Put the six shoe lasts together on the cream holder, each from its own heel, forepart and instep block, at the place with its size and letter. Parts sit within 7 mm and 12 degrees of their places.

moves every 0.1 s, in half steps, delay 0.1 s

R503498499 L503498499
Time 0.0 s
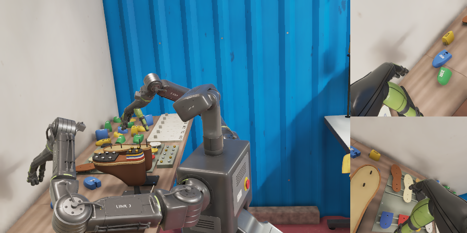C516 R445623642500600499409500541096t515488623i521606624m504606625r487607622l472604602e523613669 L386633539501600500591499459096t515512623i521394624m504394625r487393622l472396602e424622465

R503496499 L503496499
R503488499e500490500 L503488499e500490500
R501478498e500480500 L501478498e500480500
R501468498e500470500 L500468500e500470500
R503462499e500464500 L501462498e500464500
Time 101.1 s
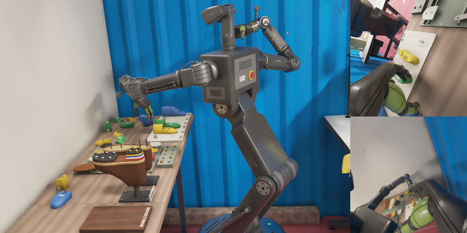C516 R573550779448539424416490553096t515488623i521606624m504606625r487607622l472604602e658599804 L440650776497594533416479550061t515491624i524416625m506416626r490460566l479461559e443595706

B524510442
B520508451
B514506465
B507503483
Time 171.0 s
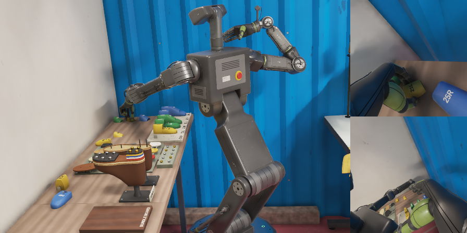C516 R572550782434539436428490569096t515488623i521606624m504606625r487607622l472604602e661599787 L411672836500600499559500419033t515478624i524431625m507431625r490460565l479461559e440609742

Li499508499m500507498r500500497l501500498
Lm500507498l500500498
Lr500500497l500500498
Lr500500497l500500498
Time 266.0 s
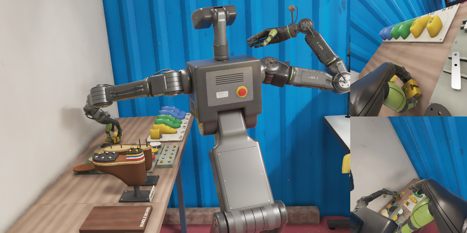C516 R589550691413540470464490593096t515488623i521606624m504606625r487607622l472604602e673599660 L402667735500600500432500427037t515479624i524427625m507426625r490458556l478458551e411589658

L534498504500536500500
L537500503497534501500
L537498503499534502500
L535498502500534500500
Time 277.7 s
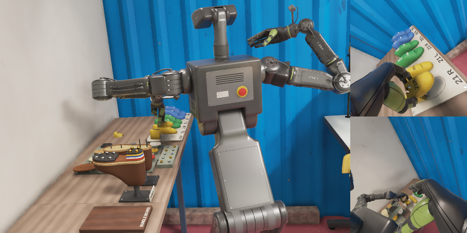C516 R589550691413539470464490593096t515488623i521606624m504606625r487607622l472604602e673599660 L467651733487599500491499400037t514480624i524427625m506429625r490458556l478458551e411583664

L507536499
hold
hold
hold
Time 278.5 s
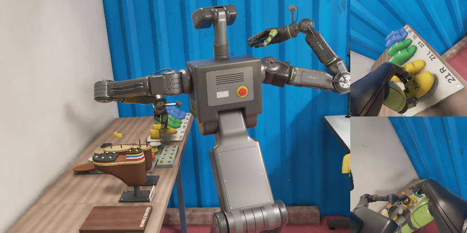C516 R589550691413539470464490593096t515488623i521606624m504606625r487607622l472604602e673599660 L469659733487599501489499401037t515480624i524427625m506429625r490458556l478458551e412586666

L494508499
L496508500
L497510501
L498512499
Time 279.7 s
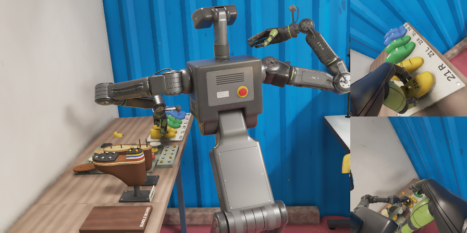C516 R589550691413539470464490593096t515488623i521606624m504606625r487607622l472604602e673599660 L468665733487599502490501401037t515480624i524427625m506429625r490458556l478458551e413589666

L496520498t503464488m500515495
L496520498498500499500
L495522497
L497500501500500500500
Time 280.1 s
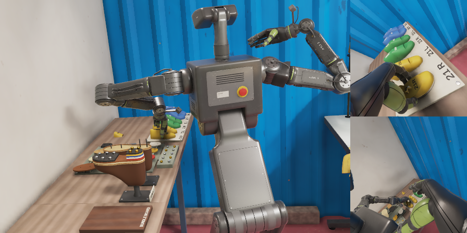C516 R589550691413539470464490593096t515488623i521606624m504606625r487607622l472604602e673599660 L468667733487599503490502401037t515480624i524427625m506429625r490458556l478458551e413590667

L497500501498500499500t504464488i498520495m499516494
hold
hold
L498502499
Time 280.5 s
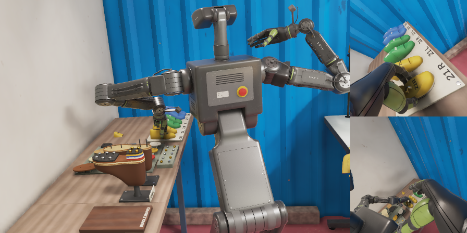C516 R589550691413539470464490593096t515488623i521606624m504606625r487607622l472604602e673599660 L468667733488599502490501401037t515480624i524427625m506429625r490458556l478458551e413590666

hold
Lt503469491i498517496m500514495
L496500498t501487498i499507499m500506499
Lt500501500i500499500m500499500
Lt500503500i500497500m500497500
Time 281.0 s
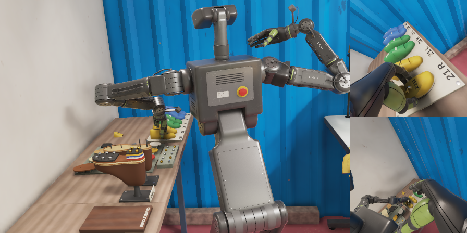C516 R589550691413539470464490593096t515488623i521606624m504606625r487607622l472604602e673599660 L468666733488599502490501401038t515481624i524427626m506429625r490458556l478458551e413590666

L498498499t500504500i500495500m500495500
L496476500t500508500i500491500m500491500r500500503l500502502
L495450502t500506500i500494500r500501504l501502503
L470440514498500499500t500503500i500498500m501496500r500503504l501502506
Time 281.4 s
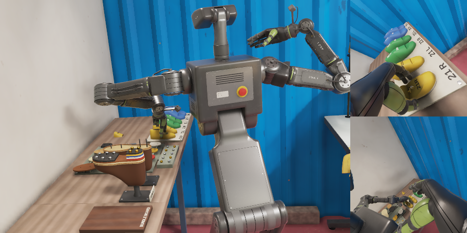C516 R589550691413539470464490593096t515488623i521606624m504606625r487607622l472604602e673599660 L467663733488599502490501401052t515487625i524419626m506421625r490458558l478459552e412589665

L439446528497502496500t500499500r500502505
L415466540498502495500r500501505
L406486544498502495500i500501500l500500502
L402500547498504495500r500500502l500500502
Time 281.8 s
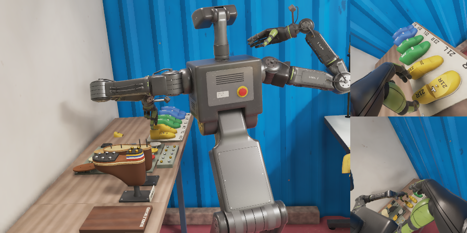C516 R589550691413539470464490593096t515488623i521606624m504606625r487607622l472604602e673599660 L453654740490600501489500401054t515488624i524419626m506419625r490460564l479461558e410583658

L402508547500504496500r500500502
L403510545500502496500e500490513
L403510545497502496500e503492521
L405508546499504497500e504500531
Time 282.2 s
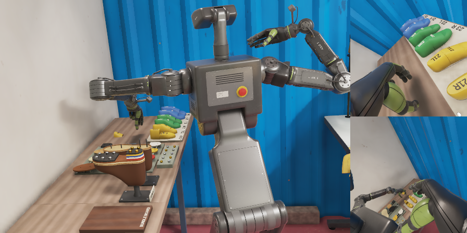C516 R589550691413539470464490593096t515488623i521606624m504606625r487607622l472604602e673599660 L432656750494600500487499401053t515487624i524419626m507419625r490460566l479461559e410582657

L406512544498504495500
L405510546498504495500
L405510546500502496500
L416508538499502497500
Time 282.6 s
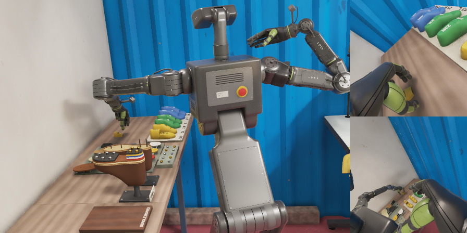C516 R589550691413539470464490593096t515488623i521606624m504606625r487607622l472604602e673599660 L411658760498600499485498401053t515487624i524419626m507419625r490460566l479461559e412583665

L431506530499502497500
L460502518
hold
L498496499
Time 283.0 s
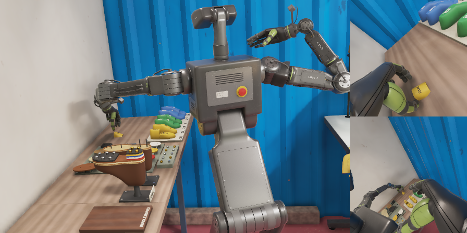C516 R589550692413540470464491593096t515488623i521606624m504606625r487607622l472604602e673599660 L399660766500600498484498401053t515487624i524419626m507419625r490460566l479461559e415588675

hold
hold
L501508498502502501500
L501520498
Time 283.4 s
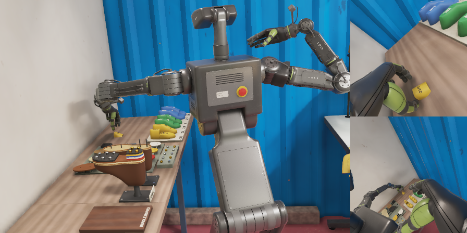C516 R589550691413539470464490593096t515488623i521606624m504606625r487607622l472604602e673599660 L399660766500600499483499401053t515487624i524419626m507419625r490460566l479461559e415588675

L501530498
L503534499
L502538501
L500536500
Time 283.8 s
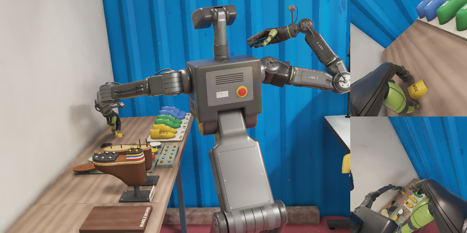C516 R589550691413539470464490593096t515488623i521606624m504606625r487607622l472604602e673599660 L399667765500600499483499401053t515487624i524419626m507419625r490460566l479461559e416592676

L501524498
hold
L499498497502500501500
hold
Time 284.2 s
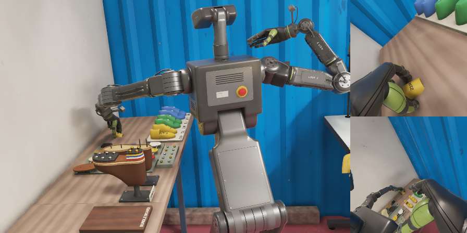C516 R589550691413539470464490593096t515488623i521606624m504606625r487607622l472604602e673599660 L399671766500600499483499402053t515487624i524419626m507419625r490460566l479461559e417595678

Lt500497500i500504500m500504500
Lt500488500i500512500m500512500
L502498501i500512500m500512500
Lt500489500i500513500m500512500
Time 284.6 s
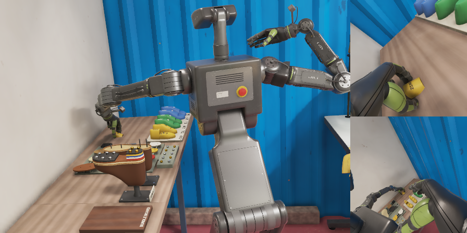C516 R589550691413539470464490593096t515488623i521606624m504606625r487607622l472604602e673599660 L399671765499600500483500402039t515481625i524427626m507427625r490460566l479461559e417595677

Lt500496500i500502500m500504500
Lt501494499i499503499m500501499r500500499
Lt501487497i499505498m499503498r500500497l500500497
Lt502483496i499508498m499506497l501500497
Lt502485496i499508498r500500497
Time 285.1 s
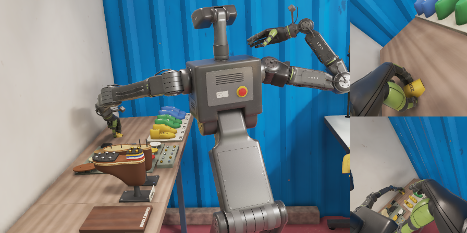C516 R589550691413539470464490593096t515488623i521606624m504606625r487607622l472604602e673599660 L399671766499600500483500402033t515478625i524430626m506430626r490460565l479461559e417595678

Lt502483496i499511498m500509497r500500497l501499498
Lr500500497l500500498
Lr500500497l500500498
Lt501483496r500500497l500500498
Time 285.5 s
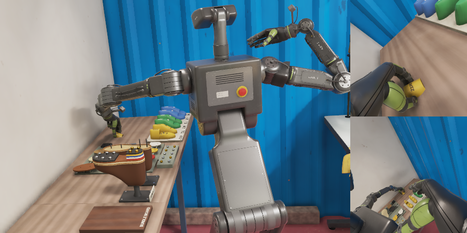C516 R589550691413539470464490593096t515488623i521606624m504606625r487607622l472604602e673599660 L399671766499600500483500402031t515478624i525431626m506431625r490460561l479460555e417595678

hold
Lr500499498l500499498
hold
hold
Lt502483496r499499499l500499499
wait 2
L505474494i498510497r500499499e491478491
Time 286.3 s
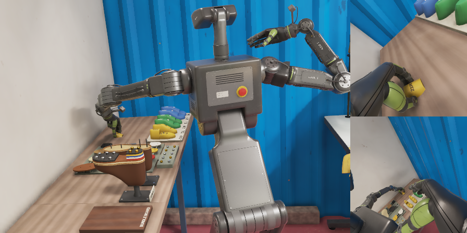C516 R589550691413539470464490593096t515488623i521606624m504606625r487607622l472604602e673599660 L399671766499600500483500402031t515478624i525431626m506431625r490459557l478459552e417595678

L514450489
L539440480500498500500
L567448469
L582458461500498500500
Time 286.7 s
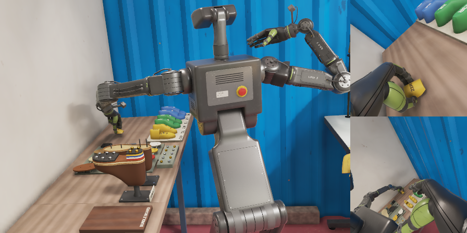C516 R589550692413539470464491593096t515488623i521606624m504606625r487607622l472604602e672599659 L403664763499600500483499401031t515478624i524431626m506431625r490458556l478458551e414588672

L589466457500496500500
L590472458
L590476458500496500500
L589480457
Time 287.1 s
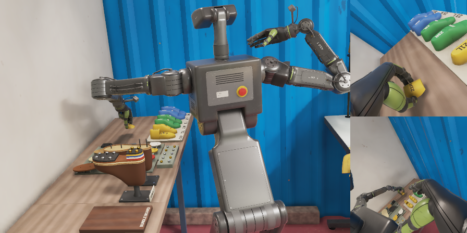C516 R589550691413539470464490593096t515488623i521606624m504606625r487607622l472604602e672599659 L422656755499600500485500401031t515478624i524431626m506431625r490458556l478458551e411582661

L589478457499496497500
L590478458499496497500e496494482
L590480458500496500500e497492492
L590482458
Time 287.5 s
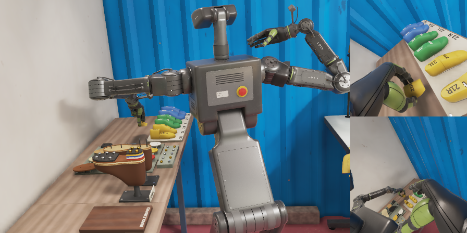C516 R589550691413539470464490593096t515488623i521606624m504606625r487607622l472604602e673599659 L441651745499600500488500401031t515478624i524431626m506431625r490458556l478458551e410580655

L589486457498496499500
L587504461
L581524465500496500500
L556540474
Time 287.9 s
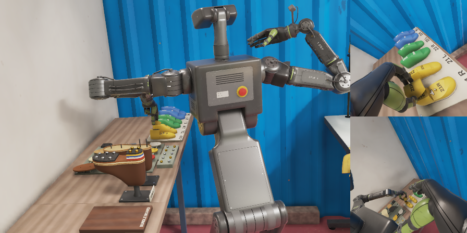C516 R589550691413539470464490593096t515488623i521606624m504606625r487607622l472604602e673599660 L461649736499600500490500400031t515478624i524431626m506431625r490458556l478458551e410581656

L529544488499500497500
L509530496
L501510498
hold
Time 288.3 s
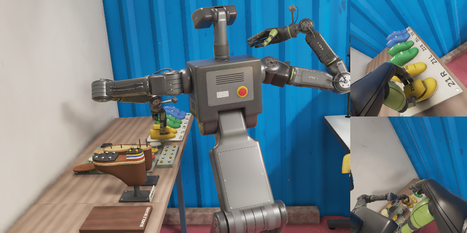C516 R589550691413539470464490593096t515488623i521606624m504606625r487607622l472604602e673599660 L469657733500600499491499400031t515478624i524431626m506431625r490458556l478458551e411584661

L500498500
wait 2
L499498502
L496498503
hold
